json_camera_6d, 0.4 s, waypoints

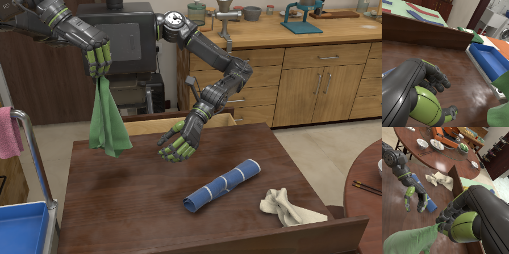R -222 -143 852, 11 79 60, 95 9 -29, 0, tips 13 41 125, 22 50 125, 3 49 125, -13 47 121, -27 49 109. L -83 59 990, -83 53 14, -20 -53 82, 33, tips 15 -23 124, 21 -71 125, 4 -71 125, -13 -71 122, -28 -73 109. Base. Camera 1496, 1 -84 -54
{"right": {"position": [-0.222, -0.143, 0.852], "rotation": [0.280, -0.601, 0.749, 0.954, 0.088, -0.287], "gripper": 0.000, "thumb": [0.013, 0.041, 0.125], "index": [0.022, 0.050, 0.125], "middle": [0.003, 0.049, 0.125], "ring": [-0.013, 0.047, 0.121], "little": [-0.027, 0.049, 0.109]}, "left": {"position": [-0.083, 0.059, 0.990], "rotation": [-0.515, -0.657, -0.550, -0.199, -0.533, 0.823], "gripper": 0.033, "thumb": [0.015, -0.023, 0.124], "index": [0.021, -0.071, 0.125], "middle": [0.004, -0.071, 0.125], "ring": [-0.013, -0.071, 0.122], "little": [-0.028, -0.073, 0.109]}, "base": [0.000, 0.000, 0.000]}

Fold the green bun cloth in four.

{"right": {"position": [-0.223, -0.146, 0.855], "rotation": [0.025, -0.555, 0.831, 0.996, -0.054, -0.066], "gripper": 0.000, "thumb": [0.016, 0.054, 0.121], "index": [0.021, 0.042, 0.122], "middle": [0.004, 0.046, 0.124], "ring": [-0.013, 0.048, 0.121], "little": [-0.028, 0.050, 0.109]}, "left": {"position": [-0.083, 0.059, 0.990], "rotation": [-0.524, -0.652, -0.548, -0.198, -0.532, 0.823], "gripper": 0.034, "thumb": [0.015, -0.022, 0.124], "index": [0.021, -0.070, 0.125], "middle": [0.004, -0.071, 0.125], "ring": [-0.013, -0.071, 0.122], "little": [-0.027, -0.074, 0.109]}, "base": [-0.001, 0.000, 0.000]}
